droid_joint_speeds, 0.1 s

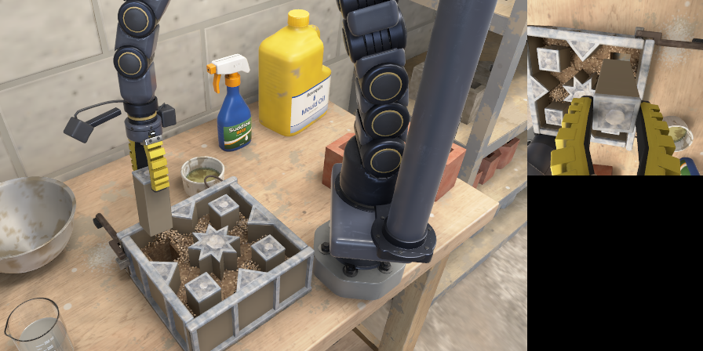R joints -7 6 6 29 -4 15 -39, 332 60 232, -1 16 -99, 70 -70 -12, 37. Camera 102 594 703, 9 -75 -65, -99 -12 0

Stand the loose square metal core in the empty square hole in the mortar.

[0.01, 0.08, 0.01, 0.06, -0.03, -0.15, -0.02, 0.97]
